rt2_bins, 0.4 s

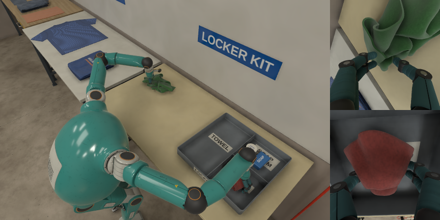R 557 -467 828, 0 0 -100, 18 -98 0, 93, tips 0 -56 146, 12 54 147, -12 54 147. L 540 452 873, 24 41 -88, -44 -76 -48, 35, tips 0 26 144, 12 -25 146, -12 -26 146. Base. Camera 38 -748 1856, 31 62 -72, 88 -48 -3

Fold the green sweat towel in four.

0 128 128 128 128 128 128 63 128 128 128 128 128 128 128 128 128 134 138 125 128 128 128 186 128 130 129 128 126 128 128 127 129 128 128 128
